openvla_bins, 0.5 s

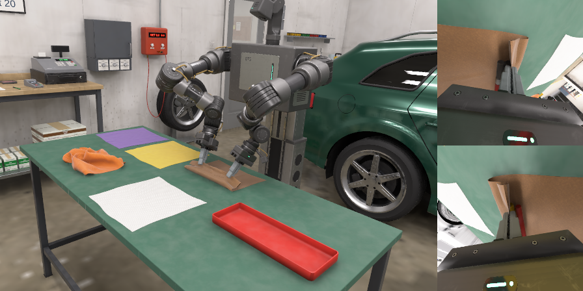R -76 76 1517, -24 94 -24, 59 33 73, 2. L 48 121 1397, -56 82 8, -59 -33 -73, 2. Base. Camera 1389, 5 -95 -31

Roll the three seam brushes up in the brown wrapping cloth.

109 133 111 128 128 128 13 109 133 111 128 128 128 12 102 128 128
